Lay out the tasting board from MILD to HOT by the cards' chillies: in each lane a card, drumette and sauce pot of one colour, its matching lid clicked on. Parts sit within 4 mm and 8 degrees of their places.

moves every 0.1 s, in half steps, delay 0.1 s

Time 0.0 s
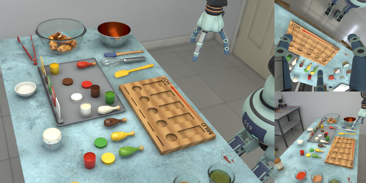C537 R572650519499600501543501410142t500418647i571541647m429541647e659583527

hold
B501499500
B505495500
B510489499
B516484499
B521479499
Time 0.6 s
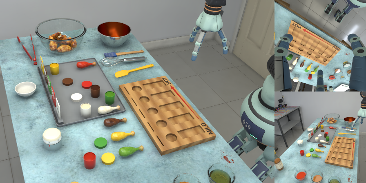C537 R570650520499600501543501410142t500418647i571541647m429541647e657583528

B525475498
B528472498
B531469498
B533467498
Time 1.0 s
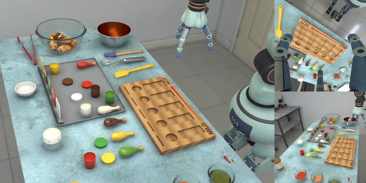C537 R555650526499600501542501409142t500418647i571541647m429541647e643583533

B534465498
B536463498
B535463497
B535464497
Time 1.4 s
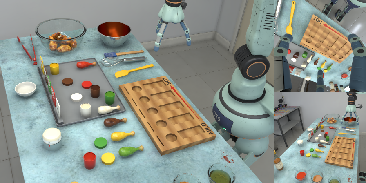C537 R535650534499600501542501409142t500418647i571541647m429541647e622583540

B534466498
B532468498
B529471498
B525474498
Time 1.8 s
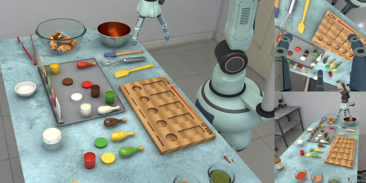C537 R515650542499600501541501409142t500418647i571541647m429541647e603583548

B521478499
B517483499
B513488499
B508492499
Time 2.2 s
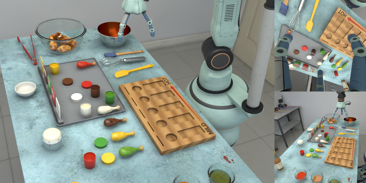C537 R502650548500600501541501409142t500418647i571541647m429541647e590583553

hold
hold
hold
hold
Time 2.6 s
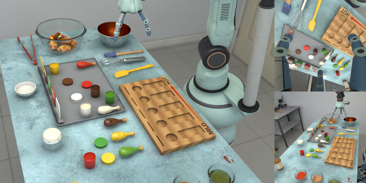C537 R499650549499600501540501409142t500418647i571541647m429541647e587583554

hold
hold
hold
R489508504500504500500t500502500i498499500m502499500
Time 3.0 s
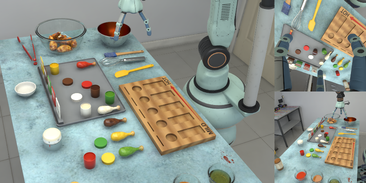C537 R499650549499600501540501409142t500418647i571541647m429541647e587583554

R478514511500506500500t500512500i490494500m510494500
R471518514500508500500i490494500
R471520514500508500500t500510500i491495500m509495500
R471520514500508500500t500507499i491495499m509495499
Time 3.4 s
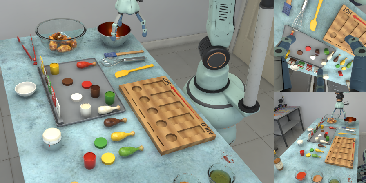C537 R495653550500600501537501407129t500428647i563536647m437536647e583583554

R469520514500508500500t500506500i491495500m509495500
R469520514500508500500t500505500i491495500m509495500
R469520514501508502500t500506500i490494500m510494500
R469520514501508502500t500507500i490494500m510494500
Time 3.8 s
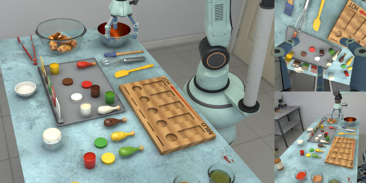C537 R489657554500600500531500405108t500435647i553530647m447530647e576585553

R471520514500508500500t500508500i490494500m510494500
R471520514500508500500t500508500i490494500m510494500
R469520514500510500500t500508500i490494500m510494500
R469520514500510500500t500508500i489494500m511494500
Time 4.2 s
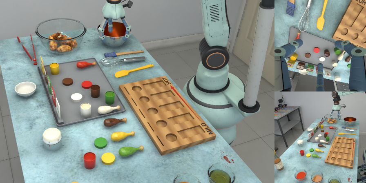C537 R482662557500600501525500403085t500444647i542524647m458524647e569586554

R471520514500508500500t500508500i490494500m510494500
R471518514501508502500t500511500i495497500m505497500
R471520514501508502500t500512500i496498500m504498500
R471520514500508500500t500512500
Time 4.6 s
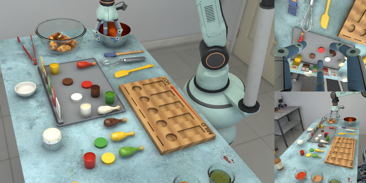C537 R476666560500600501519501402061t500454647i531517647m469517647e562589555

R469520514500508500500t500503499i493496498m508496498
R469520514500508500500t500513496i480489492m520489492
R471520514500508500500t500506499i494496498m506496498
R471520514500508500500t500514496i488493495m512493495
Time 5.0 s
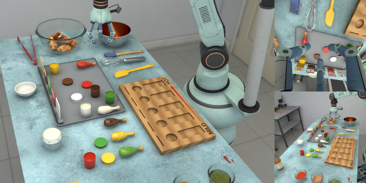C537 R469671563500600500513500401043t500465646i523514645m477514645e555591556

R471520514501508502500t500496502i512507504m488507504
R471520514501508502500t500495502
R471520514500508500500i512507504m488507504
R471520514498508501500
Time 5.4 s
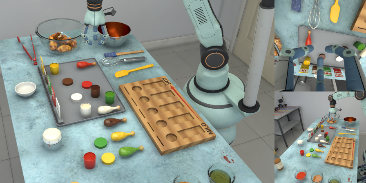C537 R463675566500600501506501400040t500470646i523513645m477513645e548595557

R471522514500508500500
R471522514500508500500
R473524513501508502500
R473524513501508502500
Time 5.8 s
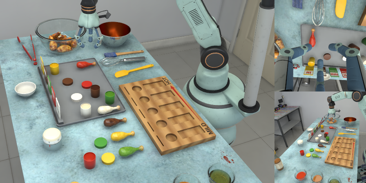C537 R457680569501600500500500400049t500467647i528516646m472516646e541599559

R473524513500508500500
R473524513500508500500
R472526511500506500500
R476528510500506500500
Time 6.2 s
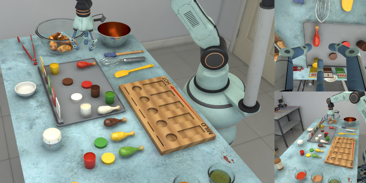C537 R451685572500600500494500400050t500467647i528516646m472516646e535604560

R480530510500506500500
R484528508501504502500
R489526504501504502500
R494516502
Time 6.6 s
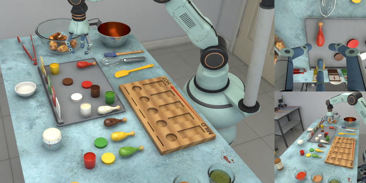C537 R446692574500600500490500400050t500467647i528516646m472516646e530608562

hold
hold
hold
R502516499
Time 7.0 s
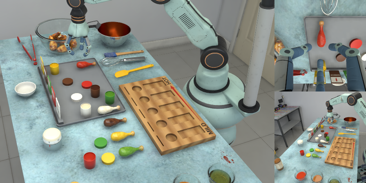C537 R445694574500600500489500401050t500467647i528516646m472516646e529609562

R501532497
R501542497
R501546497
R502542499
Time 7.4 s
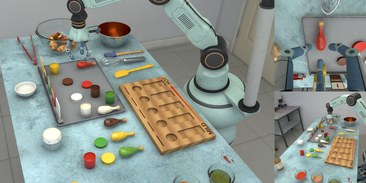C537 R446701574500600500489500401050t500467647i528516646m472516646e528610562

R500534500t500505500i496498500m504498500
R500530500
R500524500t500505500i496498500m504498500
R500514500t500505500i496498500m504497500
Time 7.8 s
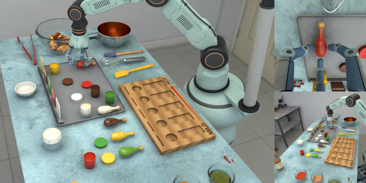C537 R446708574500600500489500401043t500471647i526515646m475515646e526612562

Rt500505500i496498500m504497500
Rt500505500i496498500m504497500
Rt500505500i496497500m504498500
Rt500501500i499499500m501499500
Rt500505498i494496497m506497497
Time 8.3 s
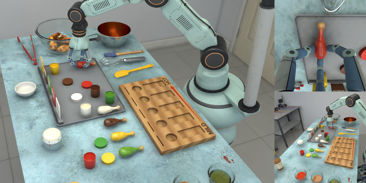C537 R446709574500600500489500401034t500476647i522513647m478512647e526613562

Rt500509496i488493495m512493495
Rt500511495i486491493m514492493
Ri487492494
hold
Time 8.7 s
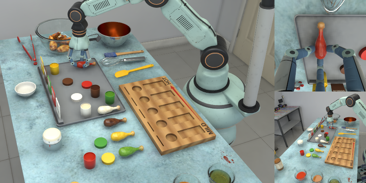C537 R446709574500600500489500401030t500478646i521512646m480511646e526613562

R502496499
R504478499
R510458494
R529440482
R552434469
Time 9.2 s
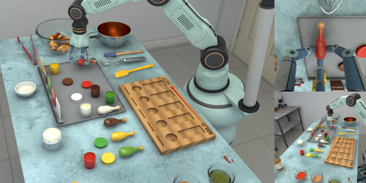C537 R447705573500600500489500401030t500478646i521512646m480511646e528610561

R571442457
R583460450
R587472448
R591480447
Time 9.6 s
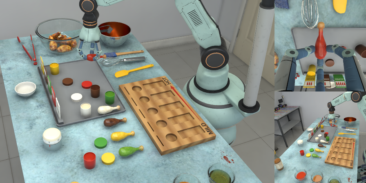C537 R461693565499600501489501401030t500478646i521512646m480511646e543598557

R592490444
R592496444499498498500
R592498444
R590500445
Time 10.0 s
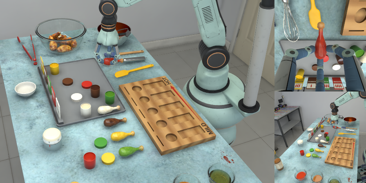C537 R481690552499600501490500401030t500478646i521512646m480511646e560589553

R592502444
R592502444
R592504444
R591508447499498498500
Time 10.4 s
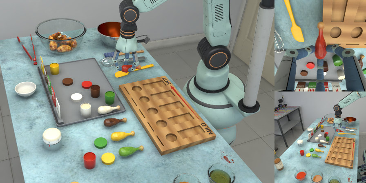C537 R500690540499600501490500401030t500478646i521512646m480511646e577585553

R592512444
R590516445
R585526449
R577536455499500498500
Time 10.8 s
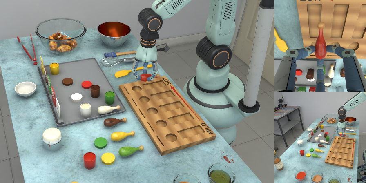C537 R520693528499600501491501400030t500478646i521512646m480511646e589583557

R551538467
R527536481
R510524492
R502508499
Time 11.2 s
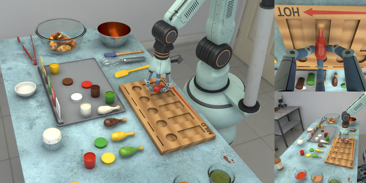C537 R532700521499600501491500400030t500478646i521512646m480511646e589583559

hold
hold
R500510496i487493494m511493495
R500520496
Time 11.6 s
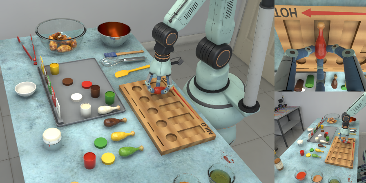C537 R533701521499600500491500400030t500478646i521512646m480511646e588583559

R501524497
R499522498t500507497i490494496m509495496
R500512500t500502499i497498499m503498499
Rt500499500i501500500m499501500
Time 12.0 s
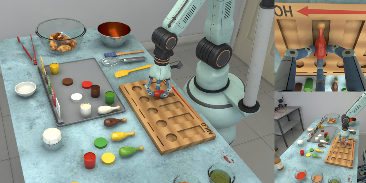C537 R533706520500600500491500400030t500478646i521512646m480511646e585583557

Rt500497500i503502500m497502500
R500500500t500495500i504502500m496503500
Rt500493500i506503500m494503500
Ri504502500m496502500
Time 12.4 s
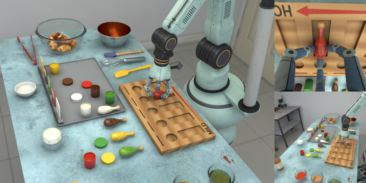C537 R533706520500600500491500400037t500474646i523514646m477513646e585583557

Rt500497500i502501500
hold
hold
R494480496
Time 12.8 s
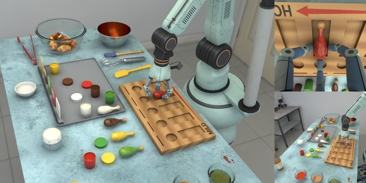C537 R533707520500600500491500400046t500469646i527516646m473515646e585583557

R484458491500498500500t500498500i502501500m498502500
R458450480500494500500
R431452467500490500500
R412462457500488500500
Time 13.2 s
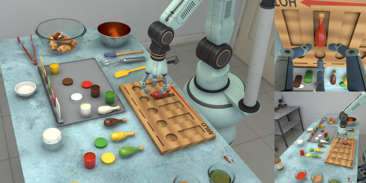C537 R526698517499600500494500400049t500467646i528517646m472516646e586583557

R405474456500486500500
R403482455500486500500
R404488454500488500500
R402492453500488500500
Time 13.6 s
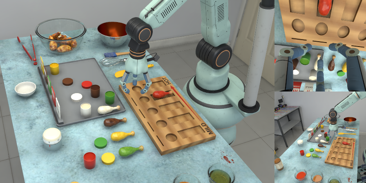C537 R506692507500600500504500400050t500467646i529517646m471517646e572586549

R403496455498486501500
R403504455498486501500
R410514458499488503500
R437524471499492503500
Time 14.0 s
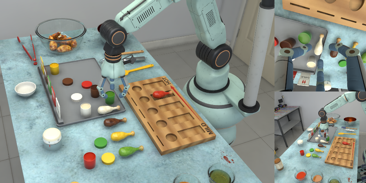C537 R484692497501600500514500401050t500467646i529517646m471517646e555594539

R464526484499496503500
R484518493
hold
R502500499500498500500
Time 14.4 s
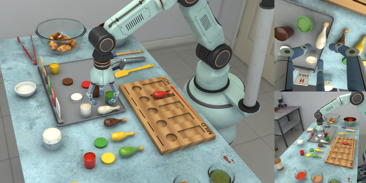C537 R477697494500600500517500401050t500467646i529517646m471517646e547600535

hold
R500500500500500500500
R501502502
R501516502
R499530503
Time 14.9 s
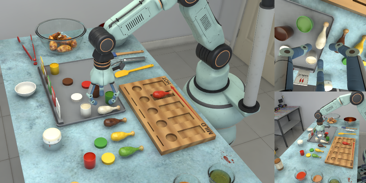C537 R477697494500600500517500402050t500467646i529517646m471517646e547600535

R499534503
R500528500
R500526500
R500526500t500504500i496498500m503498500
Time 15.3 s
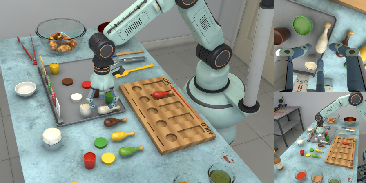C537 R477703495500600500517500402050t500467646i529517646m471517646e545601534

R500524500
R500520500t500504500i496498500m503498500
R500512500t500504500i496498500m503498500
Rt500504500i501500500m503498500
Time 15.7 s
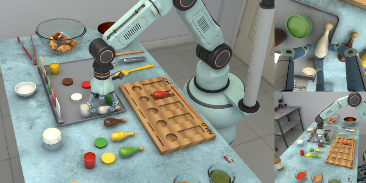C537 R477709495500600500517500402043t500471646i526515646m474515646e543603533

Rt500504500i501500500m503498500
Rt500504500m503498500
Rt500504500m503498500
Rt500505500m504498500
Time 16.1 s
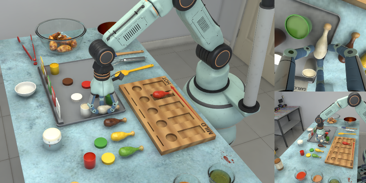C537 R477709495500600500517500402038t500475646i526515646m477513646e543603533

Rt500501499i498499499m502499499
Rt500504498i493496498m505497498
Rt500506497i489494496m509494496
Rt500507497
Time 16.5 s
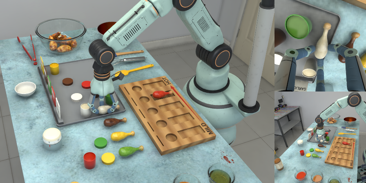C537 R477709495500600500517500402035t500477646i525515646m479513646e543603533

R500498500i492495497
R503480501
R508460499
R528440495t500506498i495497499m506495497
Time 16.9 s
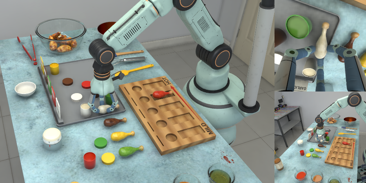C537 R477708495500600500517500402029t500479645i521512645m481512645e544602533

R549428494500502500500i497497499m505495498
R570438492t500506498
R585454488500502500500t500507498i495496498m506494497
R594472487t500508497i494495497m507493496
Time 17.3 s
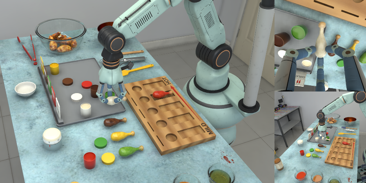C537 R487694493500600500516500401027t500479645i520512645m482511645e554595537

R598484487501504497500t500510496i493495497m508492495
R600494486501504497500
R600500486m508492496
R600502486499504498500i493494497m507492496
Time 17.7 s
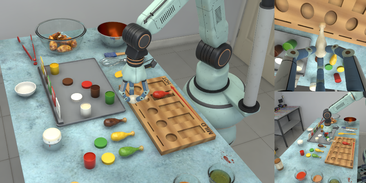C537 R509690490499600500514500401026t500480646i520511645m483511645e567588543

R600504486
R600510486501504497500
R598518487
R592530487499502498500
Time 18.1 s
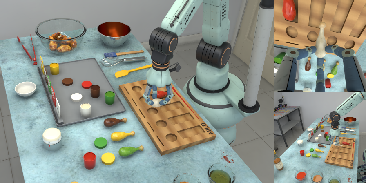C537 R531691487500600500512500401026t500480646i519511645m482510645e576585549

R582540489499502498500m507491496
R551540493
R524536495
R508522499t500508496i497496498m505492496
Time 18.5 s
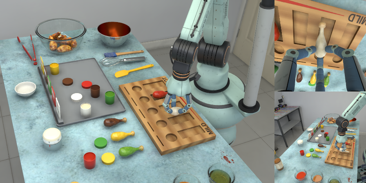C537 R547698485500600500510500401026t500480646i519511645m482510645e578585549

R502508499t500507497i499497499m503494498
hold
hold
R499502498500508500500
